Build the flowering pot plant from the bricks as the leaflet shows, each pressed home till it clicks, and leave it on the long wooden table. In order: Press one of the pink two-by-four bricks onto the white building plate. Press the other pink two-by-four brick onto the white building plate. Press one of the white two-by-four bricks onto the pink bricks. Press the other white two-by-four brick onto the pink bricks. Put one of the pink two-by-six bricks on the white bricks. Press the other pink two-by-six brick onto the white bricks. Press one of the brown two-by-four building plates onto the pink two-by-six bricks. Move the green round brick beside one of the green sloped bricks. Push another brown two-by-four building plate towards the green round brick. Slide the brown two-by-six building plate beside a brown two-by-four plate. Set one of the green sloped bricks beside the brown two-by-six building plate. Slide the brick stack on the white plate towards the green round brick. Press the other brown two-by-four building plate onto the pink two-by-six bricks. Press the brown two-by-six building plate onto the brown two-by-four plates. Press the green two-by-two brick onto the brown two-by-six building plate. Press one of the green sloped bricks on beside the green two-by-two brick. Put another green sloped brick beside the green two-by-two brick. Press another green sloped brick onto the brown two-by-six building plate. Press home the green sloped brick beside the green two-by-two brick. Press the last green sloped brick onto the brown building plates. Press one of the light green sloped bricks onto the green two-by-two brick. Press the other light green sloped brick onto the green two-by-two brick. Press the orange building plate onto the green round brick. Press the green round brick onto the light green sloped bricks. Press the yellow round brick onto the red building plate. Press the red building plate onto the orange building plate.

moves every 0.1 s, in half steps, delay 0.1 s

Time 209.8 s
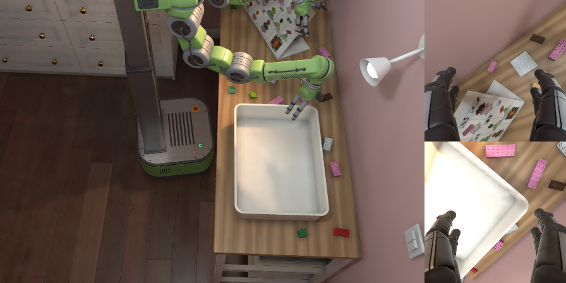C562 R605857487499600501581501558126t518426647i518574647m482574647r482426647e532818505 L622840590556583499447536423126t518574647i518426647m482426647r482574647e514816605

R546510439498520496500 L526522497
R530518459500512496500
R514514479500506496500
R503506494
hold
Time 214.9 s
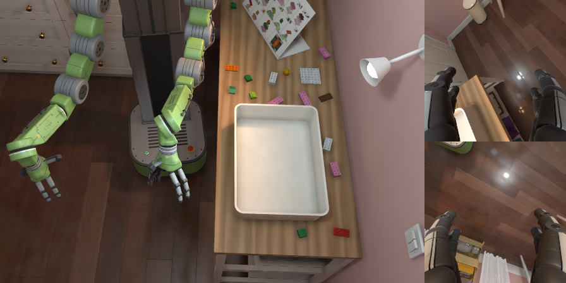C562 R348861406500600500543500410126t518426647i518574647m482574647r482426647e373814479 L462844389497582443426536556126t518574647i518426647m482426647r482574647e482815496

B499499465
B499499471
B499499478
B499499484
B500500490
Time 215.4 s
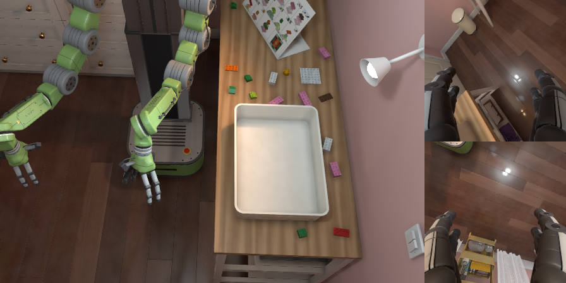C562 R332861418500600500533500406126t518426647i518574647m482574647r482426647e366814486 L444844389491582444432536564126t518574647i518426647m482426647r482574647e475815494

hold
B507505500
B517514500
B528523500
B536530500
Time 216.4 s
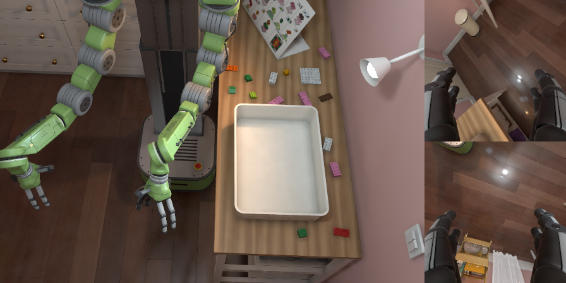C562 R350862393500600500532500405126t518426647i518574647m482574647r482426647e384814462 L461845362489582444433535565126t518574647i518426647m482426647r482574647e494815467

B523519500
B512510500
hold
hold
hold
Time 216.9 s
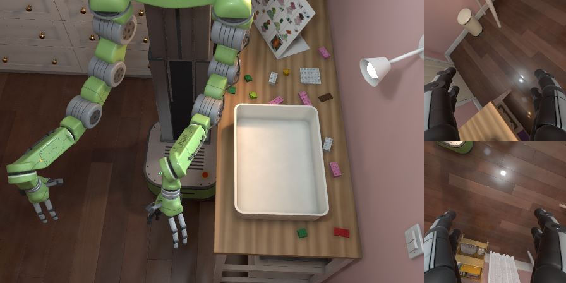C562 R358861383500600500531500405126t518426647i518574647m482574647r482426647e392814452 L469844352489582444433535565126t518574647i518426647m482426647r482574647e502815457

hold
hold
hold
hold
hold
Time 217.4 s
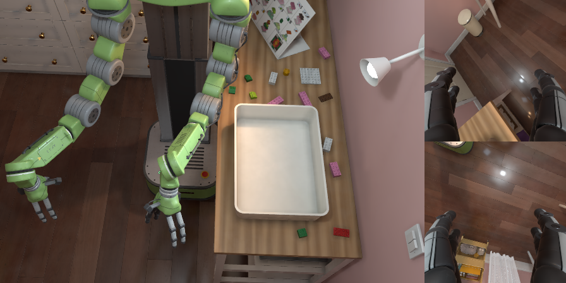C562 R357861384500600500531500405126t518426647i518574647m482574647r482426647e392814452 L468844352489582444433536565126t518574647i518426647m482426647r482574647e502815457

hold
R500498504 L500498504
R502510502e500510496 L502510502e500510496
R504526502e500526496 L504528500e500526496
R504540502e500538498 L504542502e500540496
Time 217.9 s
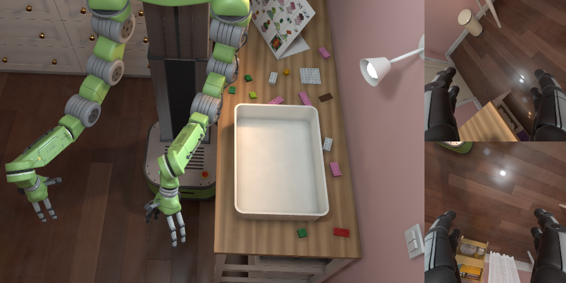C562 R357862384500600500531499405126t518426647i518574647m482574647r482426647e392815452 L468845352489582444433536565126t518574647i518426647m482426647r482574647e502816457

R502540500e500540498 L502542502e500542498
R502536502e500540496 L502536502e500540496
R502522504e500526496 L502522504e500526496
L502506504
R502496504
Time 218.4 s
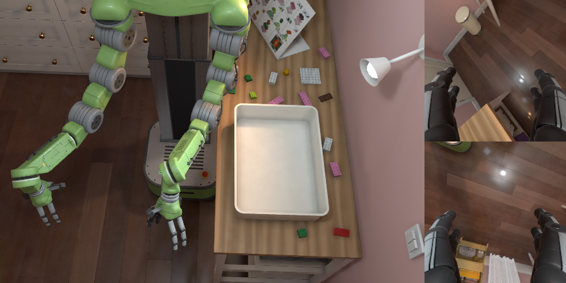C562 R357873384500600500531500405126t518426647i518574647m482574647r482426647e392825452 L468855352489582444433536565126t518574647i518426647m482426647r482574647e502826457

hold
hold
hold
L527486513503490508500t500495500i500505500m500505500r500495500
L555474527505478514500t500489500i500511500m500511500r500489500
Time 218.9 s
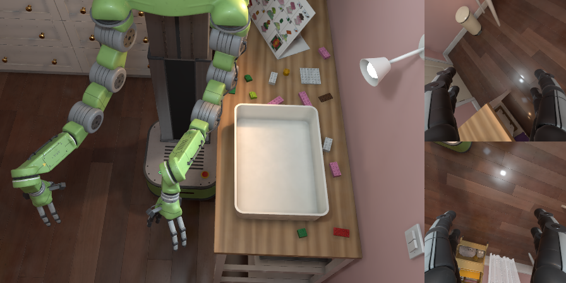C562 R357872384500600500531500405126t518426647i518574647m482574647r482426647e392825452 L470854353489582444431534564126t518573647i518427647m482427647r482573647e503826457

L580476538508470519500t500488500i500512500m500512500r500488500
L591490543510466521500t500491500i500511500m500511500r500489500
L595498543512462523500t500494500i500511500m500511500r500489500
L593502543514458523500t500495500i500511500m500511500r500489500
L591506543514456525500t500495500i500511500m500511500r500489500
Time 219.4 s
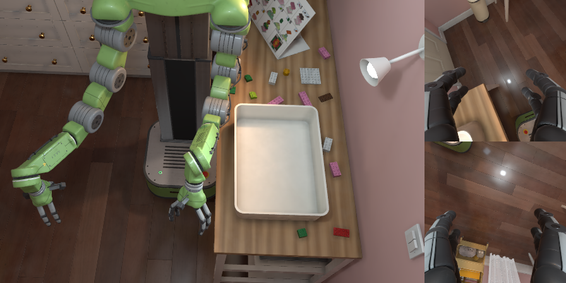C562 R357872384500600500531500405126t518426647i518574647m482574647r482426647e392825452 L490851362490585448411516543098t518558647i518444647m482444647r482556647e511829463

L589508542513456525500t500493500i500511500m500511500r500489500
L589506542512454523500t500492500i500511500m500511500r500489500
L587504542514452523500t500492500i500512500m500512500r500489500
L585506542514450523500t500491500i500512500m500512500r500488500
L584508540514450523500t500491500i500505500m500505500r500495500
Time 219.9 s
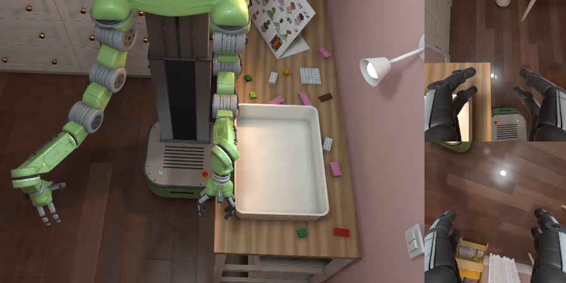C562 R357872384500600500531500405126t518426647i518574647m482574647r482426647e392825452 L513853373491588454400491503070t518547647i518461647m482461647r482539647e519833470

L584506538514450523500t500491500i500505500m500505500r500495500
L584506538514448523500t500490500r500497500
L582506538512448521500t500497499i500507499m500507499r500493499
L580506538512446521500t500489497i500520495m500520495r500480495
L578506539514446519500t500497500i500501500m500501500r500499500
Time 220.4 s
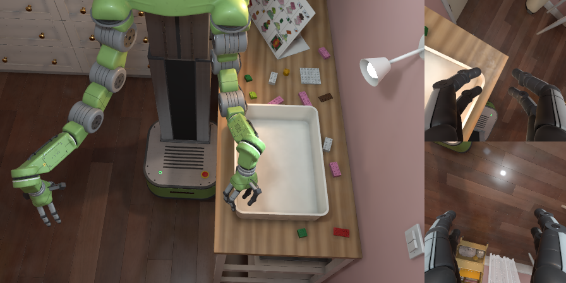C562 R357872384500600500531500405126t518426647i518574647m482574647r482426647e392825452 L535855383492592461414474456049t518535646i518470646m482470646r482530646e526834475

L578506539514446519500i500495501m500495501r500505501
L578506539514446519500
L578506537514446517500
L578506537514446515500
L578506537512444515500
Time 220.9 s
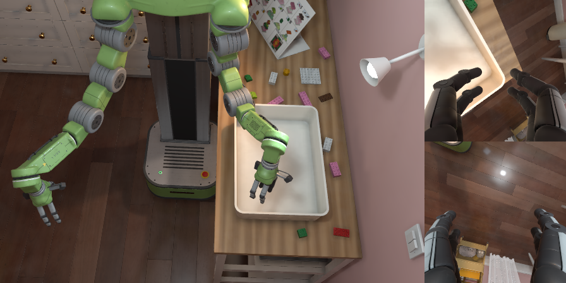C562 R357872384500600500531500405126t518426647i518574647m482574647r482426647e392825452 L556857393494595469453469417047t518532647i518469647m482469647r482531647e532833476

L578506537512444515500
L576506539512444515500
L576506539511444513500
L576508539511444511500
L578508537511444511500
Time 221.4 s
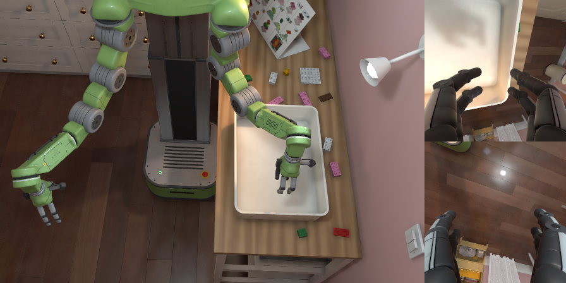C562 R357872384500600500531500405126t518426647i518574647m482574647r482426647e392825452 L577859403495597476505476403047t518532647i518469647m482469647r482531647e540831476

L578508537511444511500
L578510539511444509500
L578510541511444507500
L576512541511446507500
L576514541511446505500
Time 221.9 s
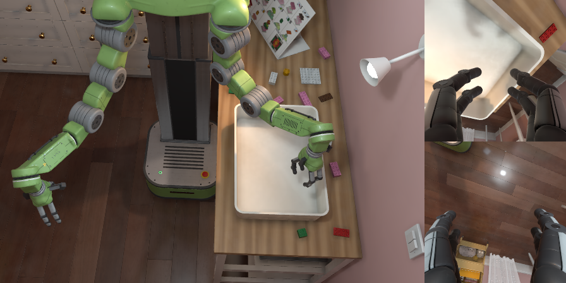C562 R358872384500600500531500405126t518426647i518574647m482574647r482426647e392825452 L598862413496599483556488418047t518532647i518469647m482469647r482531647e549829475

L576514541511446505500
L579516542510446503500
L579520542508446503500
L579524542508448501500
L574534541508450501500
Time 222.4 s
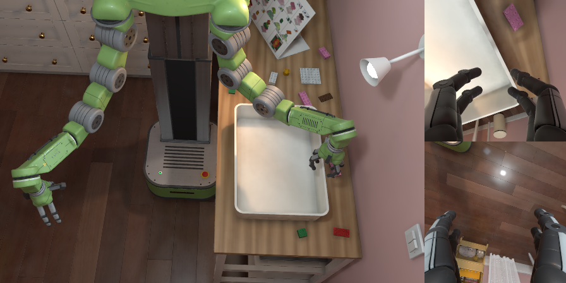C562 R358872384500600500531500405126t518426647i518574647m482574647r482426647e392825452 L621868425498600492591499459047t518532647i518469647m482469647r482531647e563827474

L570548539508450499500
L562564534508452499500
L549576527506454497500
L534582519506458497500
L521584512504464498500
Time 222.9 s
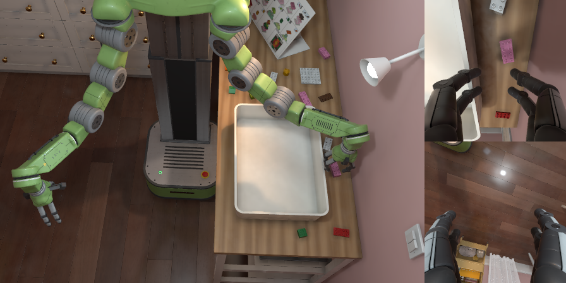C562 R358872384500600500531500405126t518426647i518574647m482574647r482426647e392825452 L636884432498600498600502498047t518532647i518469647m482469647r482531647e571829474

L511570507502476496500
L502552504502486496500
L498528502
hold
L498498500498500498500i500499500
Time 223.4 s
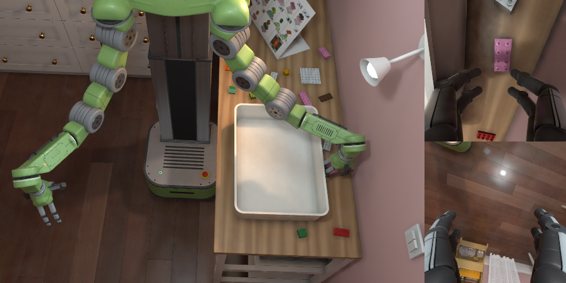C562 R358872384500600500531500405126t518426647i518574647m482574647r482426647e392825452 L638898434499600501599501514047t518532647i518469647m482469647r482531647e573831474

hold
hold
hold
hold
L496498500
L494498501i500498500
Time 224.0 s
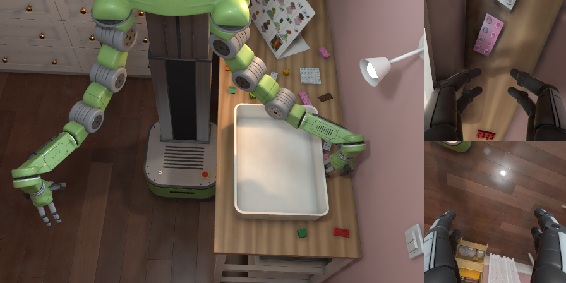C562 R358872384500600500531500405126t518426647i518574647m482574647r482426647e392825452 L639898433500600500599500514047t518532647i518469647m482469647r482531647e573831474

hold
hold
hold
L511472505
L521446508500502500500
L516426515500514500500i500500501
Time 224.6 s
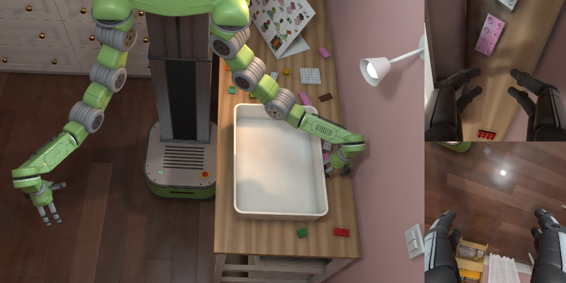C562 R358872384500600500531500405126t518426647i518574647m482574647r482426647e392825452 L639896434500600500599500514048t518532647i518468647m482469647r482531647e573831474

L500422520500528500500t500502500i500498500m500497500r500503500
L492434521500550500500t500508500i500493500m500491500r500509500
L490454519502568500500t500513500i500487500m500486500r500514500
L490468519502578500500t500513500i500487500m500486500r500514500
L490474521500580500500
